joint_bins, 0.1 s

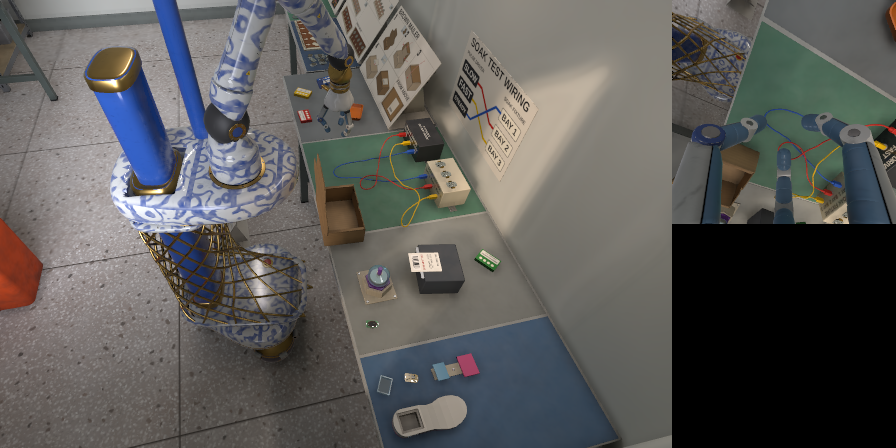R joints -35 20 0 125 0 34 27, 360 212 950, 0 0 -100, 99 13 0, 46, tips 0 -31 146, 27 15 146, -26 15 146. Torso joints 585. Base. Camera 268 -829 1808, 6 60 -80, 100 -5 4

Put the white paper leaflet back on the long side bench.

128 128 128 128 128 128 128 82 128 128 128 128 128 128 128 128 128 128 127 132 128
